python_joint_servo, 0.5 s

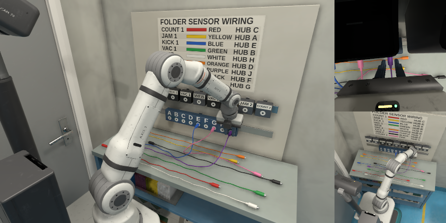R joints 17 28 96 12 38 -31, 660 -158 131, 34 3 -94, 9 -100 0, 24. Torso joints 464. Base. Camera -228 -434 671, 73 53 -43, 58 -82 -3
arm.servo_j([0.305, 0.493, 1.679, 0.215, 0.659, -0.547])
arm.gripper.move(0.024)
torso.move(0.464)
base.move(0.000, 0.000, 0.000)

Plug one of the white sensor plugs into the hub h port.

arm.servo_j([0.324, 0.374, 1.789, 0.139, 0.647, -0.347])
